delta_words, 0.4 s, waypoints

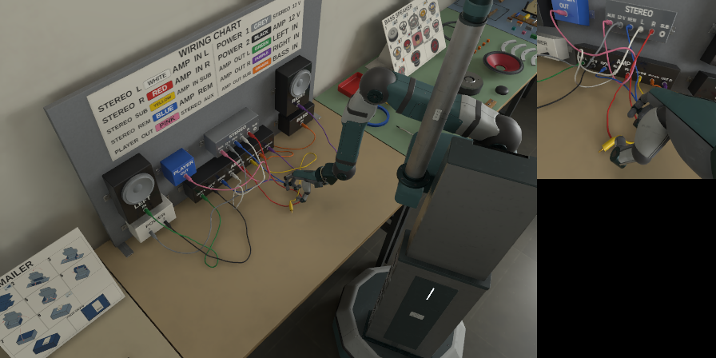R 80 1278 986, -41 86 -29, -62 -3 79, 26, tips 16 18 109, 16 75 109, 6 44 74. Base. Camera 1326, 0 77 64, 100 0 0

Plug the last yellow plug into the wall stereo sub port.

R left 2 down 3 away 1 tipaway 12 ccw 13 tipright 5 close 14t501510498i502491498m500500500 B500500500
